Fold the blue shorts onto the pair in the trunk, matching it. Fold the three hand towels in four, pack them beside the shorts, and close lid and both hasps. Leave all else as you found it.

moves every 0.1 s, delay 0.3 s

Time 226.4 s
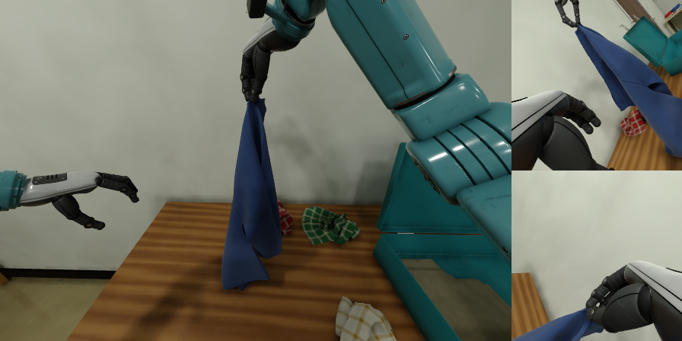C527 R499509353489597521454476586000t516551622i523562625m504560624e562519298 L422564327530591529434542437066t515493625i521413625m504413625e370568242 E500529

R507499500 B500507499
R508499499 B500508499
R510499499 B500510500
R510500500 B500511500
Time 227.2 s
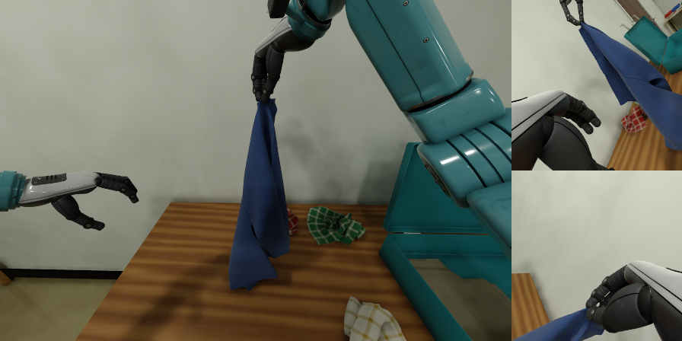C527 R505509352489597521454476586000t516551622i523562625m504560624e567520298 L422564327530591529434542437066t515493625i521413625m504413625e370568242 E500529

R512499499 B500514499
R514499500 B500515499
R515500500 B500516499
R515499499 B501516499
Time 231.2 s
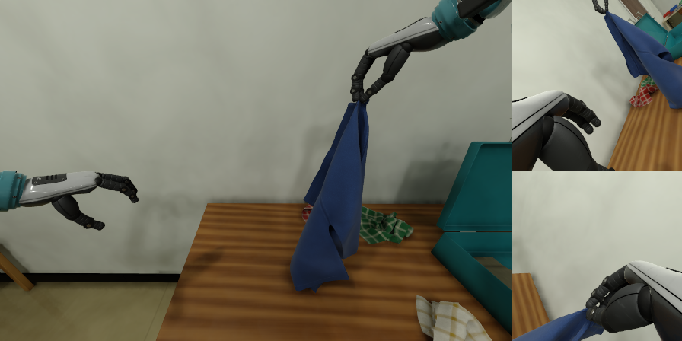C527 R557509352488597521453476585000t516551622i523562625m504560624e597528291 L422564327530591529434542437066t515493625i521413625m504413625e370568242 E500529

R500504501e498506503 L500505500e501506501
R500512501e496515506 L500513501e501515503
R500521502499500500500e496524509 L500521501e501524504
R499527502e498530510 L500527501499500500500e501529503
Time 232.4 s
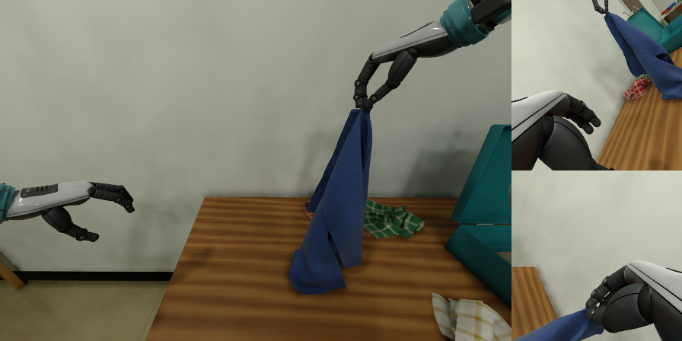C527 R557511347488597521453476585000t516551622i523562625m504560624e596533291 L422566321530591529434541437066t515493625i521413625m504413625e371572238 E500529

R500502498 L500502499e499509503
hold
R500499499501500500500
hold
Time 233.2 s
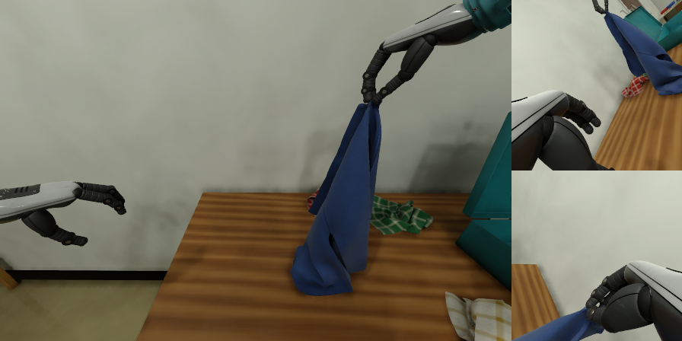C527 R557508341488597521453476585000t516551622i523562625m504560624e595532290 L422563316530591529434542437066t515493625i521413625m504413625e371572235 E500529

E476536
E477534
hold
hold
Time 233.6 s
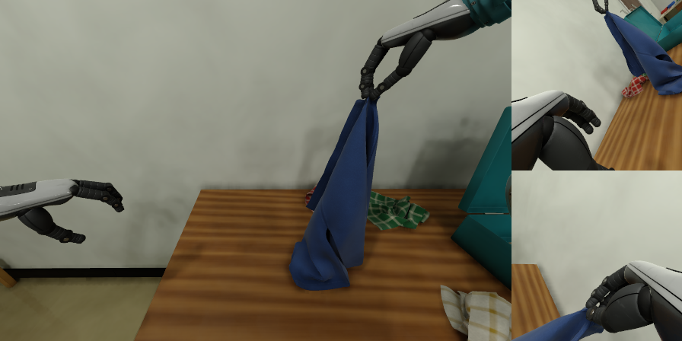C529 R555507343488597521451476584000t516551622i523562625m504560624e594531292 L421562314529591530436542436066t515493625i521413625m504413625e371572233 E499530

hold
hold
hold
hold
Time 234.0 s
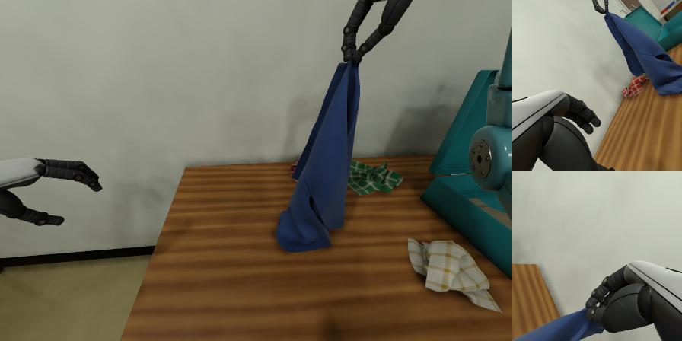C536 R546505348486597520445476580000t516551622i523562625m504560624e589529301 L414560309527591532441542431066t515493625i521413625m504413625e371569224 E494537

hold
hold
hold
hold
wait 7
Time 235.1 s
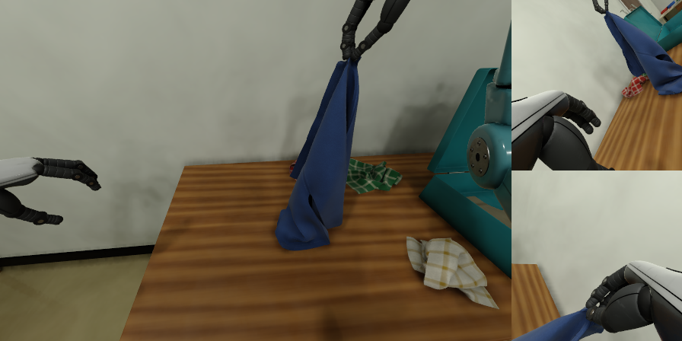C536 R546505348486597520445476580000t516551622i523562625m504560624e589529301 L414560309527591532441542431066t515493625i521413625m504413625e371569224 E494537

hold
R508502499e509502496 L500501499499500500500
R518505497e520503491 L500502499499500501500
R528510496499500499500e530505485 L501503499498500502500
R533515495e538505479 L501503499497499502500
R533521494498500499500e539508476 L501504498497499502500
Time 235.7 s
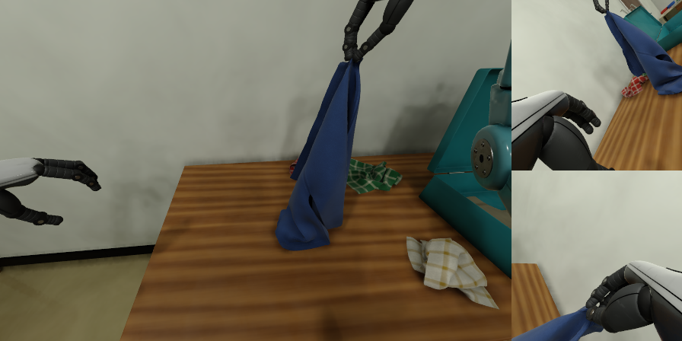C536 R548506348486597520445476580000t516551622i523562625m504560624e590529300 L414560309527591531441541431066t515493625i521413625m504413625e371569224 E494537

R528525494e534511476 L501505497497499502500
R512530496498499500500e524516482 L500505496496499503500
R495534497 L498505495496499503500
R482535498499498499500 L497506495496500503500
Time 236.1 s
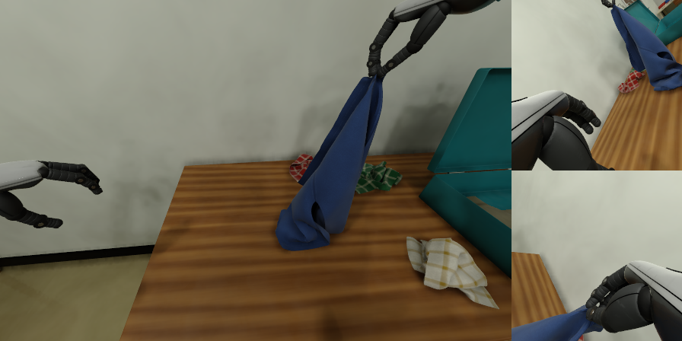C536 R561513346488598518445478580000t516551622i523562625m504560624e604531292 L414562308524593528440537429066t515493625i521413625m504413625e370567223 E494537

R476531498 L496505495496500503500
R473528497500499500500 L496503496497500503500
R472528497500498501500 L496502497497500502500
R472529498 L497503499498500502500
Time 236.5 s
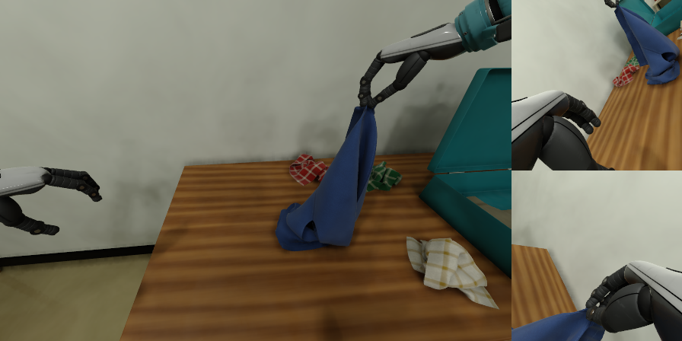C536 R558527344488598517443480579000t516551622i523562625m504560624e612539287 L413564306519595523439530426066t515493625i521413625m504413625e369565222 E494537

R472529498500498500500 L498502500498500502500
R471528499500497500500 L498502500
R471528500500497500500 L498502500499500501500
R471528501500498500500 L498502500499500501500
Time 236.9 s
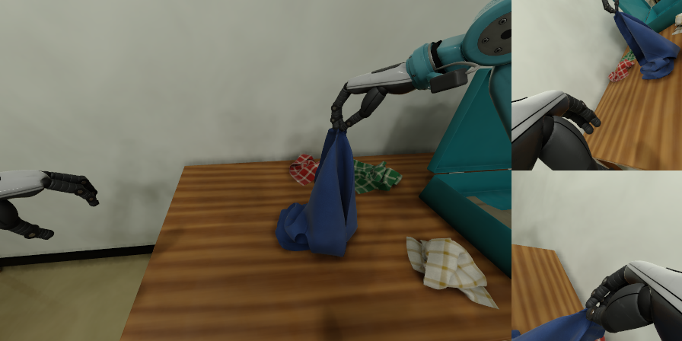C536 R547539343488598517441479578000t516551622i523562625m504560624e610546288 L412565305516597520439525425066t515493625i521413625m504413625e369563222 E494537

R470527501500498501500 L498501500499500501500
R470527501500497501500 L499501500499500501500
R470526502500497500500 L499501500499500501500
R470526502500498500500 L499501500499500501500
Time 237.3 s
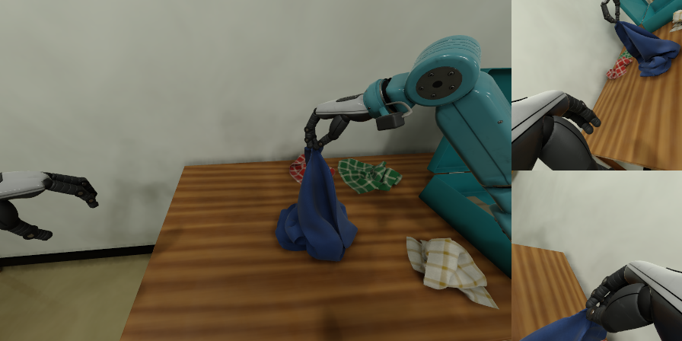C536 R534551343487598516439479576000t516551622i523562625m504560624e606553290 L411566305515597518438523425066t515493625i521413625m504413625e368562222 E494537

R470526502500498500500 L499501500498500501500
R469527502500497500500 L499501500
R469526503 L499501500499500501500
R470526502500498500500 L498502500499500501500
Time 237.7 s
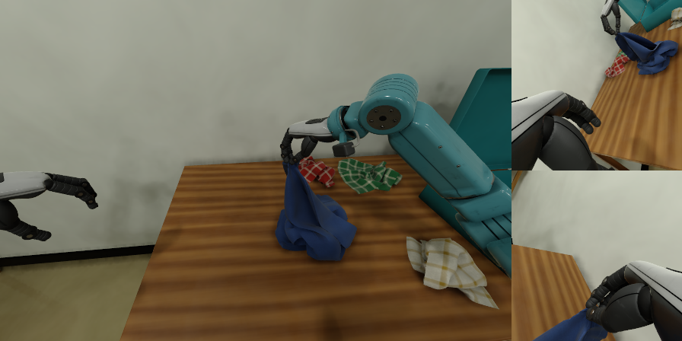C536 R522562344486598515436479574000t516551622i523562625m504560624e600559293 L410567305513598516438521424066t515493625i521413625m504413625e368561222 E494537

R470526502500498500500 L498502500499500501500
R470527502501497500500 L499503500499500501500
R470527502501496501500 L499503500498500501500
R470526501500496501500 L499503500
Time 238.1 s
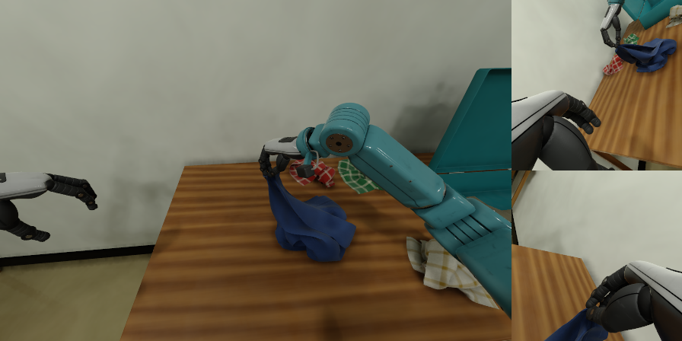C536 R509573345486598515433480572000t516551622i523562625m504560624e592565296 L410567305512598514438518424066t515493625i521413625m504413625e367559222 E494537

R470527501500496500500 L498503501499500501500
R470527501501496500500 L498504501499500501500
R470527501501496500500e480508501 L498504501499500501500
R470526501500496500500 L498504502499500501500
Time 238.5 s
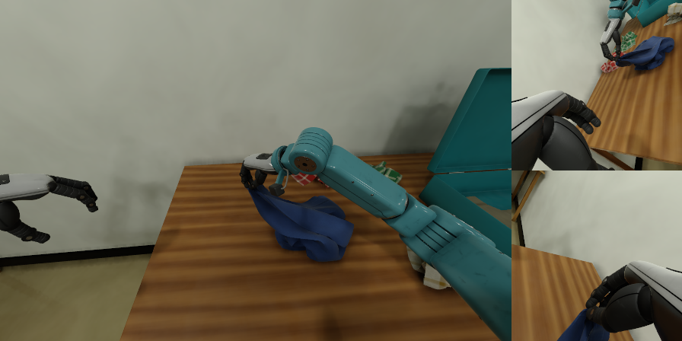C536 R496585346485598514430480568000t516551622i523562625m504560624e583571297 L409568305510599512437516424066t515493625i521413625m504413625e367558223 E494537

R470526502500496500500 L498505502498500501500
R470527502500496501500 L498506502498500501500
R470526501500496501500 L499506502499500501500
R470526501501496500500 L498506503499500501500
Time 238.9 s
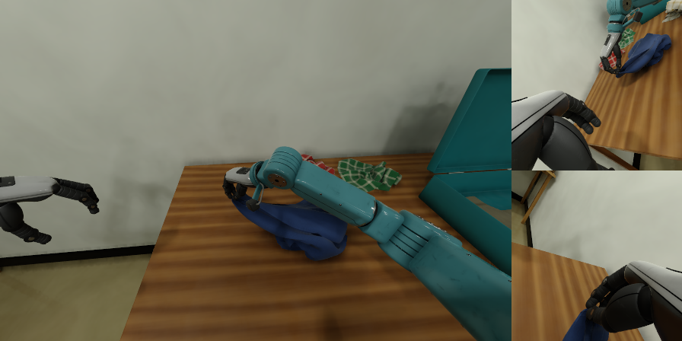C536 R483596346485598513426480564000t516551622i523562625m504560624e574575297 L408570305509599510437514423066t515493625i521413625m504413625e367558223 E494537

R470525502501496500500 L498506503499500501500
R473524501500496500500 L498505502499500501500
R477520501500497501500 L499505502499500501500
R482516500500497501500 L499504501
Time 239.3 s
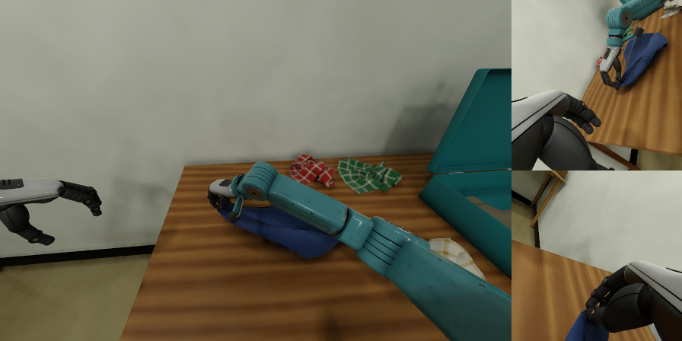C536 R470608347484598513422480559000t516551622i523562625m504560624e563578297 L407573306507599508437511423066t515493625i521413625m504413625e367557224 E494537

R486512500 L500503501
R492506500501499500500
hold
L500500500
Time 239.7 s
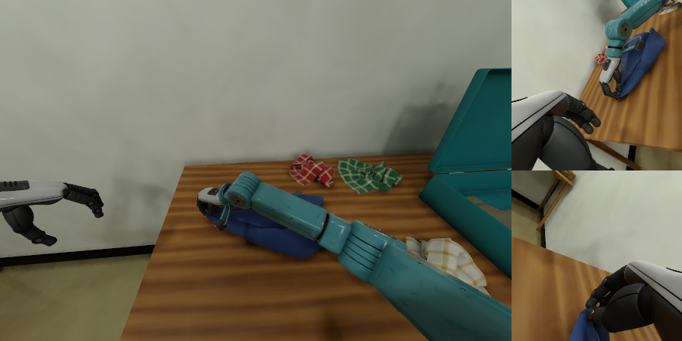C536 R461616347483598511419480556000t516551622i523562625m504560624e554580296 L407575307506600507437509423066t515493625i521413625m504413625e367557224 E494537

R500500500
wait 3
Rt502519490i498485495
Rt501503497i498494498m500501499
Rt500480502i498506500m500510501
Rt500472502i499512500m500514501
Rt500470502i499514501m500513501
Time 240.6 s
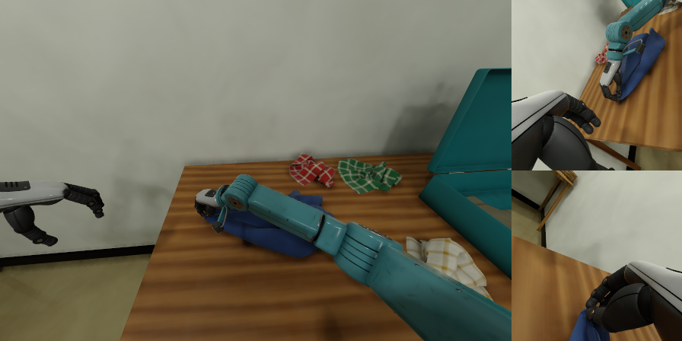C536 R460617347483598512419479555000t516551622i523562625m504560624e552580295 L407575307506600507437509423066t515493625i521413625m504413625e367557224 E494537

Ri500509501
Rt499492500m500502500
Rt500498500
hold
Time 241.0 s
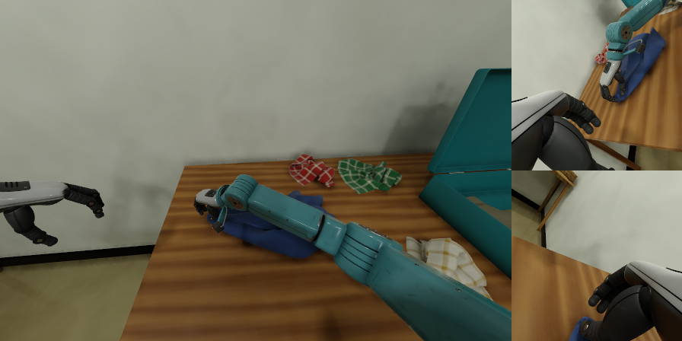C536 R460616347483598512419479555030t516527624i521571625m504572625e552580295 L407575307506600507437509423066t515493625i521413625m504413625e367557224 E494537

Ri500499500
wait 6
R500489500499500499500 L501502502500500501500t500498500i500505500m500505500
R500476501498500498500 L502503504t500492500i500511500m500510500
R501463502497500496500 L504505506t500490500i500512500m500512500
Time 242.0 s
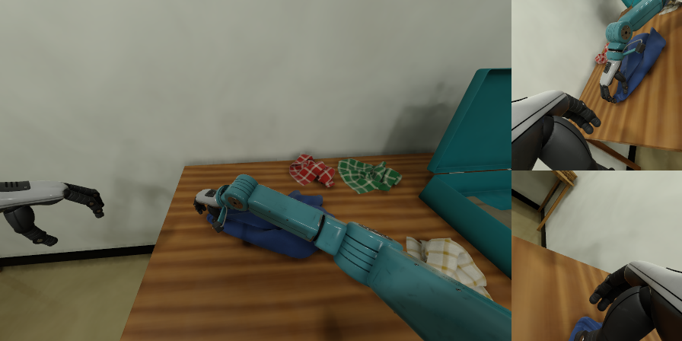C536 R460616347483598512419479555040t515519624i521574625m504574625e552580295 L407575307506600507437509423066t515493625i521413625m504413625e367557224 E494537

R505457502497501495500 L507507508t500490500i500505500m500505500
R515458503497502496500 L511509510499500501500t500502500
R528464506498503498500 L514509511t500495499i500506499m500503499
R538473507498502498500e529487508 L515508510499500501500t500499500i500502500m500503500
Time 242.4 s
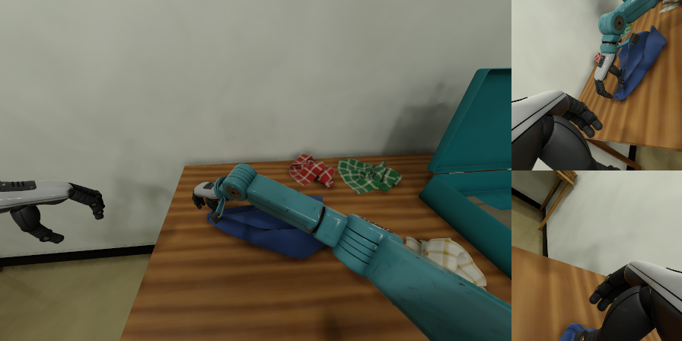C536 R460608348486599510419483556040t515519624i521574625m504574625e551575298 L408576309505600507437509423051t515488625i521422625m504421626e367558226 E494537

R543480508499502498500e534490505 L514507508499500501500t500495499i500502500
R545485507499502499500 L513506508499500501500t500491499i500505500m500503500
R546487507499502499500 L512506507499500501500t500498500i500499500m501500500
R548490507499502499500 L512506507i500499500
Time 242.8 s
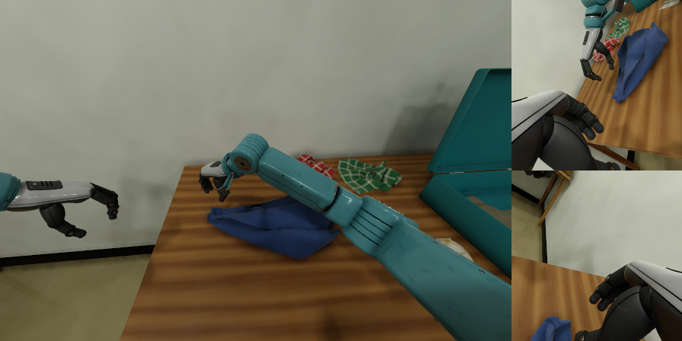C536 R471592349490599507420488559040t515519624i521574625m504574625e557568302 L413580313504600505437507423042t515483625i521427625m504425625e369562233 E494537

R548492507499502499500 L513506507499500501500m500499500
R548495507499502499500 L514507508
R548496506498502498500 L514507509499500501500
R548498505498502498500 L515508510
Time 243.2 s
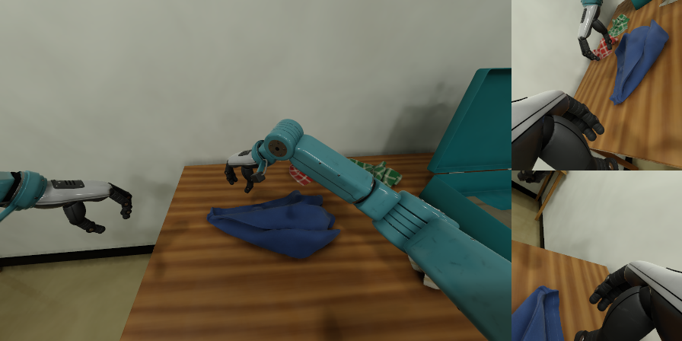C536 R490587352492599507422489561040t515519624i521574625m504574625e572566302 L418583316503600504436505423037t515479624i521427625m504426625e372566238 E494537

R548499505498503498500 L516508511
R548501504498503498500 L517509512499500501500
R548501504498502498500e530494487 L517509513
R549503503498502498500 L517509513
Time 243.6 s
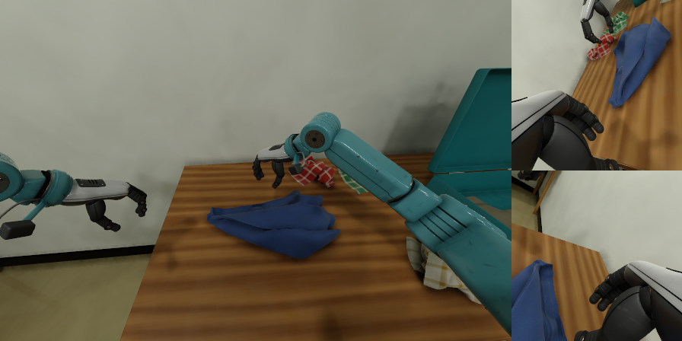C536 R511585355494600505423492564040t515519624i521574625m504574625e586565298 L424586319502600502436503423039t515480625i521426625m504426625e376569245 E494537

R549503503499502498500 L517509513
R548504502499502498500 L518509513500500501500
R547506502498503498500 L518509514499500501500
R543507502 L516509513
